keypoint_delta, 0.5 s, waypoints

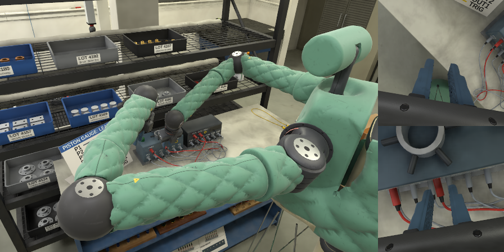R -88 854 1130, -20 92 33, 86 0 51, 24. L -186 647 880, -23 97 12, 45 0 89, 23. Camera 957, 2 55 84, 100 -3 0

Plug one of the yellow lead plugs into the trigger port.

R630467561521503521564504483 L501500501500499499500499499
